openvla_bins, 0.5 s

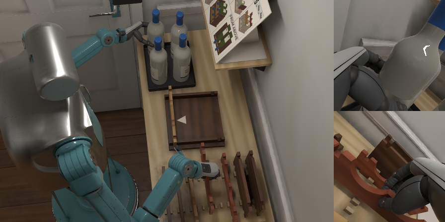R 154 252 1621, 2 46 89, 99 -12 4, 7, tips 15 36 125, 24 59 125, 7 58 126. L -57 -330 1877, 88 41 25, -28 85 -44, 67, tips 13 -7 124, 20 -89 125, 3 -89 125. Base. Camera 1671, 0 -46 -89

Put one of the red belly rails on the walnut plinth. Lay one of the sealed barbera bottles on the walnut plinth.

143 38 126 128 128 129 0 128 128 128 128 128 128 128 128 128 128 128 128 128 128 128 140 129 128 128 128 128 128 128 128 128 128 128 128
